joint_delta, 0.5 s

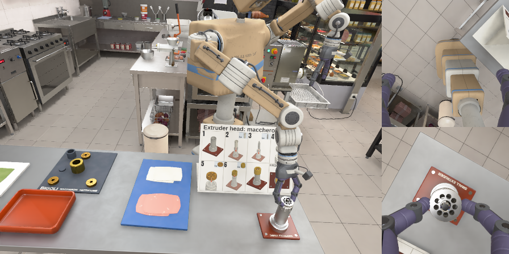R joints 89 26 -122 62 -49 -4 -121, 556 -345 146, 32 -11 -94, -31 -95 0, 35, tips 0 -26 146, 0 26 146. L joints 136 4 -118 87 -69 46 -100, 394 116 436, 0 0 -100, 0 -100 0, 126, tips 0 75 146, 0 -74 147. Torso joints 686. Base. Camera 686 -987 766, -59 61 -53, 70 72 6

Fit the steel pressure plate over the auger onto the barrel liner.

R499499500498501500500516t500490500i500509500 L500500500499500500500500 B500500500
